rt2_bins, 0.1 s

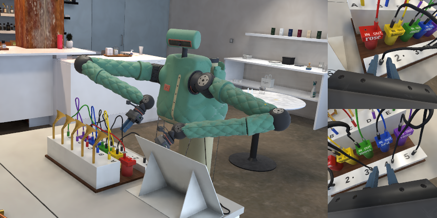R 590 81 155, 68 -13 -72, -18 -98 1, 23. L 626 336 97, 70 -40 -60, -50 -87 0, 23. Base. Camera 1754 1642 780, -66 -71 -25, -74 67 6

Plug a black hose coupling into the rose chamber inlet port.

0 128 128 128 128 128 128 203 126 129 138 128 128 128 201 128 128 128
